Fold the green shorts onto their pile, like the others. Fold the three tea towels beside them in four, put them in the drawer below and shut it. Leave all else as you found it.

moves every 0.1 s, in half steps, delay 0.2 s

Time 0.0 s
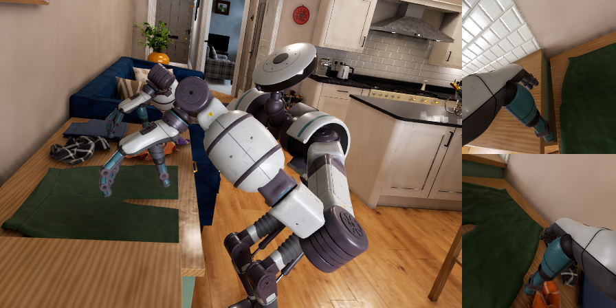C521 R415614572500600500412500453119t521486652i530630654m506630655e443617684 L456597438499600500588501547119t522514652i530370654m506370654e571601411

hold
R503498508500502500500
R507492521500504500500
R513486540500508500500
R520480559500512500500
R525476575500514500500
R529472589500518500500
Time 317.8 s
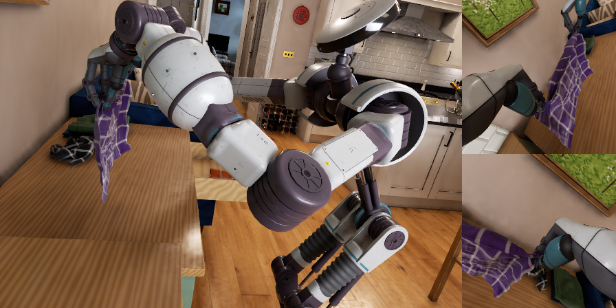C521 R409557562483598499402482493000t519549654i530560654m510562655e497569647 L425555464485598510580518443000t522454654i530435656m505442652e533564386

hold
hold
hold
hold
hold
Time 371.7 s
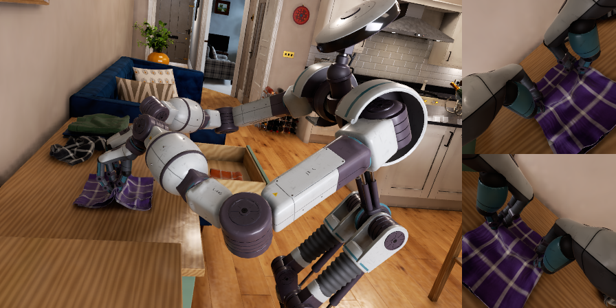C521 R417638540501600501408501460000t520544653i531561654m505562653e508605641 L422636506500600500599500490000t521456654i531437655m503439654e522602416

R500482500500498500500 L500484500501502498500
R500488500 L500490500
R500494500 L500496500
hold
hold
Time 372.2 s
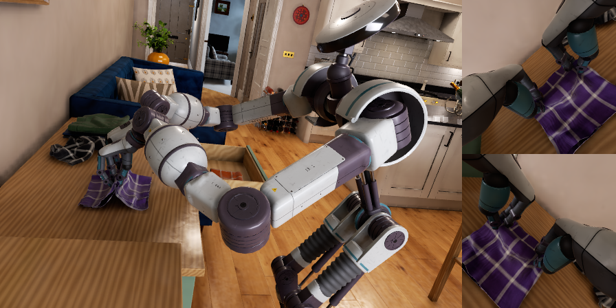C521 R417634540500600501409501459000t520544653i531561654m505562653e507603641 L422632506501600500599499488000t521456654i531437655m503439654e521599416

hold
R500494500 L501492498
R500484500 L501482498500498500500
R500470500 L502470496
R501462503e493480505 L502464496
R501454503499500502500e490476506 L502454496499498502500
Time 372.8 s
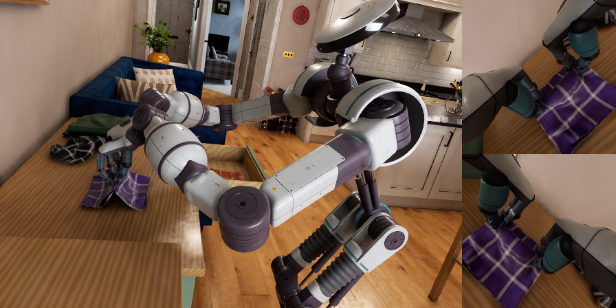C521 R417630540500600500409501459000t520544653i531561654m505562653e507602641 L422628506501600500599499489000t521456654i531437655m503439654e521598416

R500448504 L503448499
R502446505 L504446500500498500500
R501442507 L504442502e487470498
R503440508 L506440505e485468499
R506438510 L510438507e486470502
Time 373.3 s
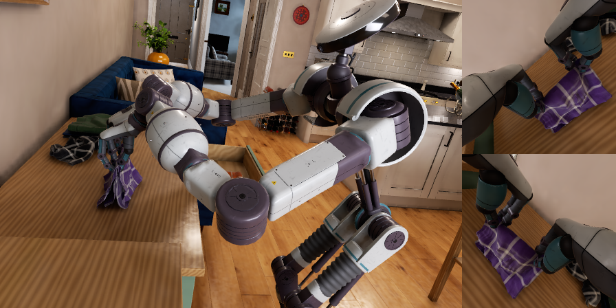C521 R417617541499600500409499459000t520544653i531561655m505562653e504596642 L423615506500600500600500491000t521456654i531437655m503439654e518592415

R512442513 L513444509e487474504
R514448516 L514448512
R516462517500498500500 L517462515
R517472520 L519474516499500502500
R522482522499500502500 L524480519498500504500
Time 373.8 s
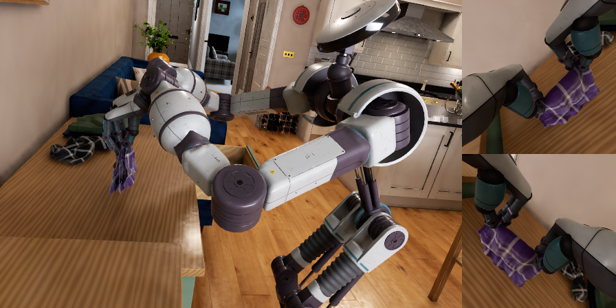C521 R421602544499600500409499458000t520544653i531561655m505562653e503591644 L427600509499600500600501491000t521456654i531437655m503439654e515586416

R529484526498500504500 L529484522498500504500
R536488531500500504500 L535486529498500504500
R539488538500500504500 L539488533500500504500
R545492540500500504500 L545490536499500506500
R548494542500500504500 L547492539e492498512
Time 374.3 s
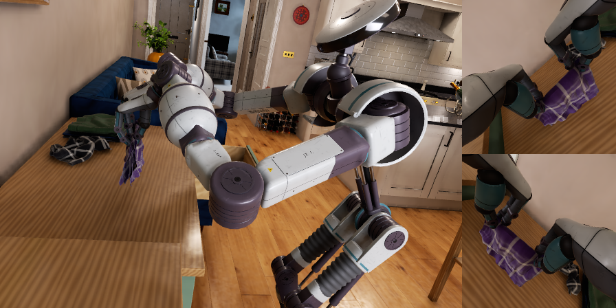C521 R429598552495600499409495458000t520544653i531561655m505562653e509589653 L435596516495600500599505491000t521456654i531437655m503439654e514586418

R546496541500500504500 L547496539498500504500
R541498539 L543496535498500504500
R534500531499500502500e537484541 L534500526
R525500522 L522500518
R512502513 L512502511
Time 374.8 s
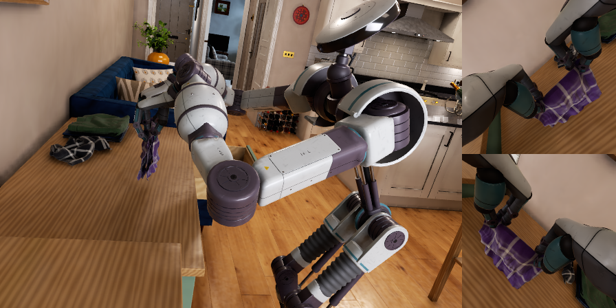C521 R439597560491600498409491459000t520544653i531561655m505562653e520587665 L445595525491600499599509491000t521456654i531437655m503439654e512587421

hold
R499502502
hold
L501500498499500502500
L501500498
